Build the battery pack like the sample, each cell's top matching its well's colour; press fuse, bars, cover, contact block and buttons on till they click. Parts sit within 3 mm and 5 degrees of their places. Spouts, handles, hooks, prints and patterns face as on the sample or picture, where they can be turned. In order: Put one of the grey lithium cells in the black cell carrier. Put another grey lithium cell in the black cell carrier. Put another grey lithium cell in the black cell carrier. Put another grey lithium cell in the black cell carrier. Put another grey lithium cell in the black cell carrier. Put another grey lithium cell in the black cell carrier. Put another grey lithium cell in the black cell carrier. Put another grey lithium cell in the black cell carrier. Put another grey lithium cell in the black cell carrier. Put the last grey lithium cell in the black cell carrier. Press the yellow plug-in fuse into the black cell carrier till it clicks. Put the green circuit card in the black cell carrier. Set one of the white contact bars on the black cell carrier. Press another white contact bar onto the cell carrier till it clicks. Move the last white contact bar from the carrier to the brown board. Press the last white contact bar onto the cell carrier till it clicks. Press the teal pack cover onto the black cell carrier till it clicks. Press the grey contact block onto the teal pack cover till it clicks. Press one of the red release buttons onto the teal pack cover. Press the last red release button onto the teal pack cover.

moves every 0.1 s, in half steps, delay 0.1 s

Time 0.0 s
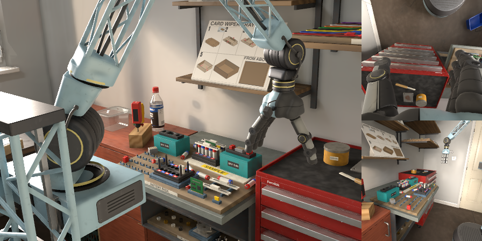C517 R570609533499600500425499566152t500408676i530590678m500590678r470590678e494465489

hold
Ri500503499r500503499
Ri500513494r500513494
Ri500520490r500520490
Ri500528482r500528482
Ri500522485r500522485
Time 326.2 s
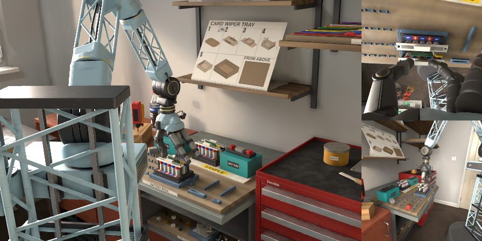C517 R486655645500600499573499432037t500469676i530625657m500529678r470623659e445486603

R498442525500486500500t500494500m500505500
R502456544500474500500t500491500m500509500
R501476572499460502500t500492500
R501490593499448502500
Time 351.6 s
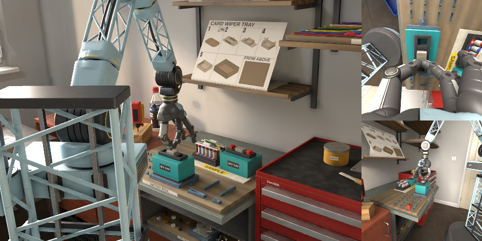C517 R489645647500600499569500573000t500489674i530595676m500506677r470594676e462478591

R473458524503498503500t500504498i500491503m500491496r500491503
R456482538502496505500t500501499i500493503m500496498r500493503
R437514559504494506500t500494500i500508497m500504500r500508497
R422536570504492506500t500485501i500520491m500517501r500520491
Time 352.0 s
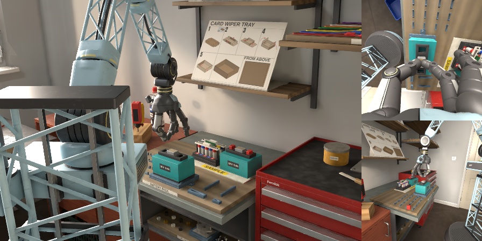C517 R482638654498600502567500574000t500488675i530587679m500507677r470587679e459474588

R415548576506490507500t500480501i500526487m500524501r500527486
R415554578508490507500t500483501i500527482r500528482
R415560576507492509500i500520485m500512500r500519487
R415560576507492509500t500496500i500511491m500504500r500512491
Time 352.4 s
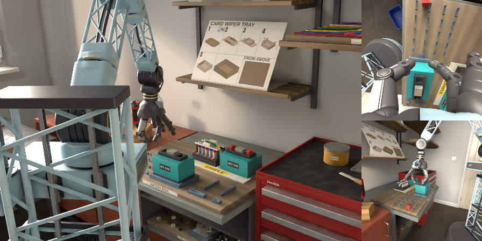C517 R464648669493600505562501579035t500470676i530616664m500529678r470617663e456483599

R415560576508492507500i500506495
R416560574508492507500m500499500
R422558570508492507500
R431550563508492507500
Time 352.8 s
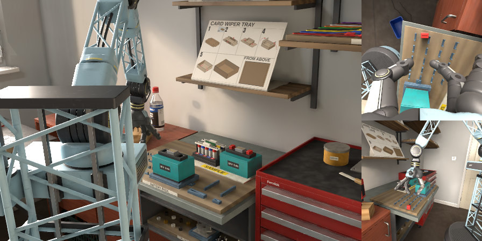C517 R445661685487599508557501582039t500468676i530625657m500530678r470625657e453496612

R446538549506494507500t500501500m500499500
R462526534505498504500
R482514517
R496504505504500502500
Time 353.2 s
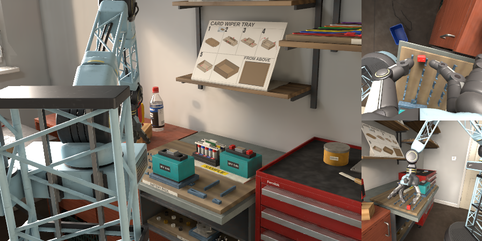C517 R434669695483598510554501584037t500468676i530625657m500529678r470625657e450506620

hold
hold
hold
R500510500
